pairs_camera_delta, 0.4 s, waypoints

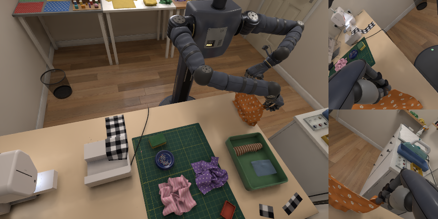R 579 -25 924, -2 51 86, 97 -20 14, 0, tips 8 53 122, 21 41 122, 11 59 130, -12 43 120, -28 49 109. L 528 -188 1036, -5 58 82, 97 -16 17, 0, tips 12 -45 124, 23 -48 125, 4 -52 127, -12 -47 122, -27 -49 109. Base. Camera 1677, 8 -58 -81

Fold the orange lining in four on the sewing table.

R: position x=-33 y=+24 z=+20 rotation rx=-0.2 ry=+0.3 rz=-0.3 thumb thumb_x=+11 thumb_y=+28 thumb_z=-16 index index_x=-2 index_y=-13 index_z=-7 middle middle_x=-5 middle_y=-20 middle_z=-10 ring ring_x=+0 ring_y=+0 ring_z=+0 little little_x=+0 little_y=+0 little_z=+0 | L: position x=-32 y=+25 z=+19 rotation rx=+0.3 ry=+1.0 rz=-1.3 thumb thumb_x=+6 thumb_y=-27 thumb_z=-13 index index_x=-4 index_y=+14 index_z=-7 middle middle_x=+1 middle_y=+10 middle_z=-6 ring ring_x=+0 ring_y=+0 ring_z=+0 little little_x=+0 little_y=+0 little_z=+0 | base forward=+0 left=+0 turn_left=+0.0
